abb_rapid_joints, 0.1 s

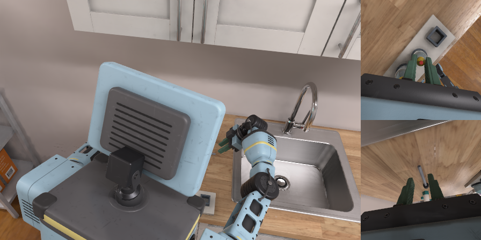R joints 96 11 -67 37 -79 88 96, 626 -81 61, -17 55 -82, -96 -30 0, 31. L joints 93 12 -79 124 -115 96 61, 342 -44 90, 23 -22 -95, -70 -71 -1, 18. Torso joints 467. Base. Camera -195 -261 1040, 64 31 -70, 45 -89 2
T_ROB_R: MoveAbsJ [95.7,11.3,-67.2,37.0,-78.6,88.1,95.6], vmax, fine, tool0;
T_ROB_R: g_MoveTo 30.6;
T_ROB_L: MoveAbsJ [93.2,12.2,-78.9,123.6,-115.5,96.4,61.1], vmax, fine, tool0;
T_ROB_L: g_MoveTo 17.9;
Set_torso [467.4];
Set_base [0.0,0.0,0.0];

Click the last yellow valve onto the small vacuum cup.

T_ROB_R: MoveAbsJ [95.7,11.2,-67.2,36.9,-78.6,88.1,95.5], vmax, fine, tool0;
T_ROB_L: MoveAbsJ [92.3,12.5,-80.0,123.6,-117.0,95.5,61.0], vmax, fine, tool0;
T_ROB_L: g_MoveTo 8.8;
Set_base [-0.3,0.1,0.0];
